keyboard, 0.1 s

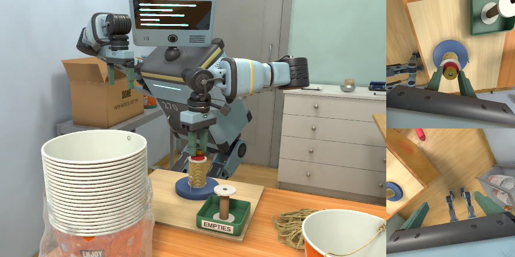R -261 191 1264, 0 100 0, -72 0 70, 110. L 19 343 980, -1 100 0, -66 -1 -75, 37. Base. Camera 485, 0 27 96, 100 -2 0

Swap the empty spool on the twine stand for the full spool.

L> q13
